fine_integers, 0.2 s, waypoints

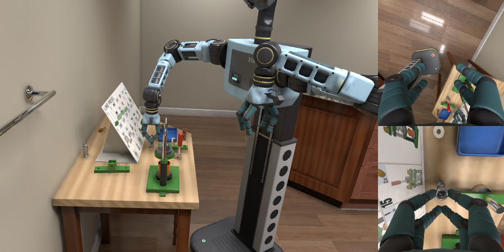R 364 -336 825, 0 0 -100, -89 46 0, 17, tips 18 -15 131, 19 18 131, -19 7 131, -19 -4 131. L 303 278 1115, -1 0 -100, 98 -18 -1, 54, tips 18 35 131, 19 -35 131, -19 -36 131, -19 35 131. Base. Camera 931 864 1455, -50 -77 -39, -85 52 6
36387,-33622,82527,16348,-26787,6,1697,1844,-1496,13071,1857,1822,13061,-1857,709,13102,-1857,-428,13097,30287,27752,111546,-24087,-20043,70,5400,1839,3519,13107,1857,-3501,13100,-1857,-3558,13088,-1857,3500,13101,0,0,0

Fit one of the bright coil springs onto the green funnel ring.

36418,-33599,83874,16346,-26787,7,227,1845,-850,12863,1857,745,12676,-1857,-370,12582,-1857,718,12564,30271,27753,111549,-24091,-20047,68,5396,1840,3515,13110,1857,-3500,13105,-1857,-3501,13113,-1857,3489,13078,0,0,0
